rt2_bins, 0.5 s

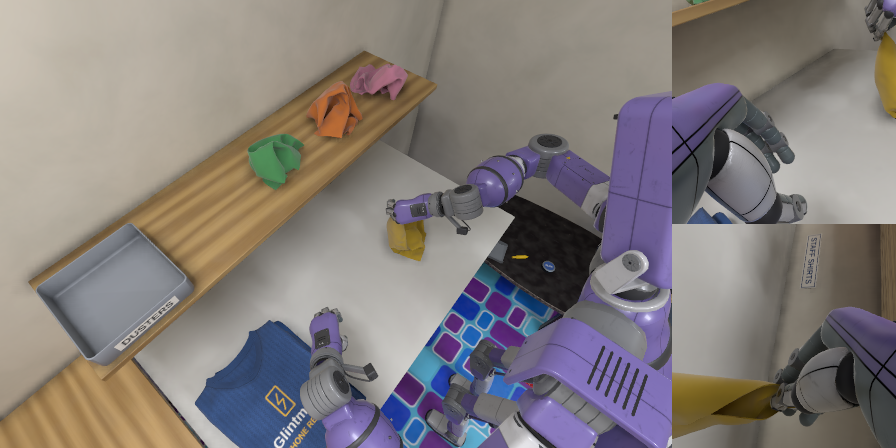R 549 -62 993, 63 -34 -70, 47 88 -1, 0, tips 16 49 124, 22 57 127, 4 50 127, -13 47 122. L 448 306 993, 0 -40 -92, -86 47 -20, 29, tips 15 -25 124, 21 -69 125, 4 -69 125, -13 -70 122. Base. Camera 288 509 1826, 36 -42 -83, -76 -65 0

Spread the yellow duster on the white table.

0 142 174 87 130 131 126 255 128 128 128 128 128 128 128 128 128 128 128 128 125 137 127 141 123 130 176 128 128 128 128 128 128 128 128 128 128 128 128 128 128 128
